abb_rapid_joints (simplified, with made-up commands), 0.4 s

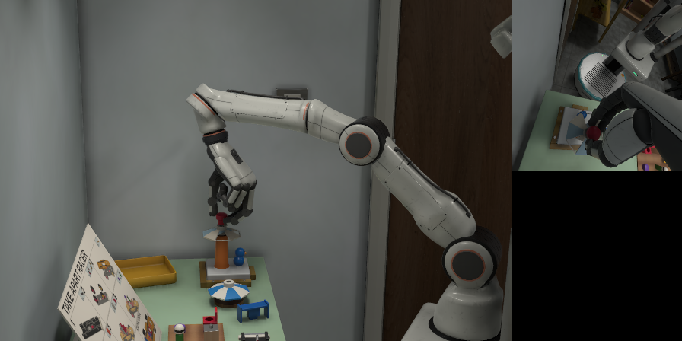R joints -2 41 47 -54 139 121, 698 -1 936, 34 6 -94, -93 -11 -35, 23, tips 21 44 176, 34 89 178, 8 88 177, -14 57 90, -30 56 80. Torso joints 345. Camera -198 1708 1581, 41 -87 -26, -90 -43 1
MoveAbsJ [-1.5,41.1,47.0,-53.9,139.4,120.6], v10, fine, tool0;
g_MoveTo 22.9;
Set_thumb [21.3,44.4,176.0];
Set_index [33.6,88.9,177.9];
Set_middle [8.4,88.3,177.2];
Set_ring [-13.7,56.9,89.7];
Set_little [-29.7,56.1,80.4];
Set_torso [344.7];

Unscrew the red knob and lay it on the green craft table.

MoveAbsJ [-3.3,34.4,57.8,-54.8,122.1,85.1], v150, fine, tool0;
g_MoveTo 7.7;
Set_thumb [22.6,62.1,171.1];
Set_index [32.5,80.0,175.0];
Set_middle [8.9,80.5,174.4];
Set_ring [-13.6,57.9,82.9];
Set_little [-29.8,57.8,74.8];
